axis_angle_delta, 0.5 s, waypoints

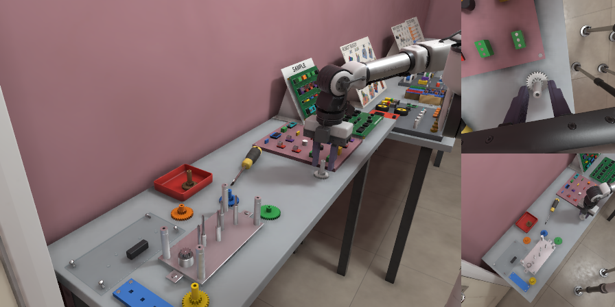R 542 13 839, 0 0 -100, -95 -33 0, 32. Base. Camera 12 692 1275, 73 -52 -44, -58 -82 1

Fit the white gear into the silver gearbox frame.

position: 0.0 0.0 0.0; gripper: 0.0
